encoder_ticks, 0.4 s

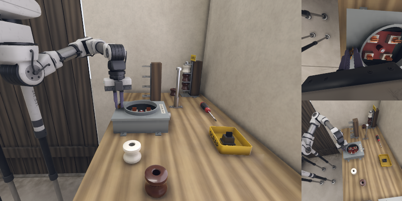R joints -72 106 84 131 74 84 -165, 595 31 89, 0 0 -100, 96 29 0, 12. Torso joints 608. Base. Camera 718 -602 330, 3 94 -33, 100 -3 1
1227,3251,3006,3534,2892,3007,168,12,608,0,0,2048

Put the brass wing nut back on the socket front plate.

1228,3234,3003,3536,2904,3020,326,22,608,0,0,2048
